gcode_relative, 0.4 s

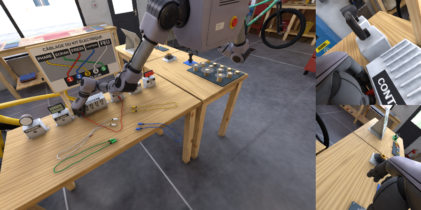R 396 -330 213, -1 2 -100, 100 0 -1, 96, tips 15 -12 123, 26 105 124, 5 106 125, -16 106 122, -40 102 103. L 429 642 45, 2 0 -100, 3 -100 0, 5, tips 13 -38 124, 21 -59 125, 5 -58 125, -12 -43 55, -28 -39 51. Base. Camera -485 604 672, 66 -41 -63, -57 -82 -7

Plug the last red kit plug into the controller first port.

T2 G91 G1 X-18.5 Y2.1 Z-5.6 A0.0 B1.7 C0.3 S0.0
T2 M100 (little) -0.3 -1.4 -0.7
M100 (base) 0.5 0.0 -0.1
